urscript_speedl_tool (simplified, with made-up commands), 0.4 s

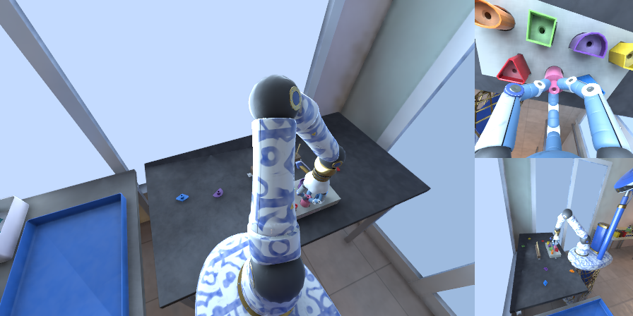R 283 699 406, -1 100 2, 100 0 10, 12, tips 0 -14 145, 13 7 146, -12 6 145. Base. Camera 801, 0 75 66, 100 0 0

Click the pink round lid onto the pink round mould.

speedl(in_tool([0.000, -0.002, -0.008, 0.00, 0.00, 0.00]), a=5)
rq_move(223)
set_thumb([0.000, -0.008, 0.001])
set_index([0.012, 0.004, 0.002])
set_middle([-0.010, 0.007, 0.002])
set_base([0.000, 0.000, 0.000])
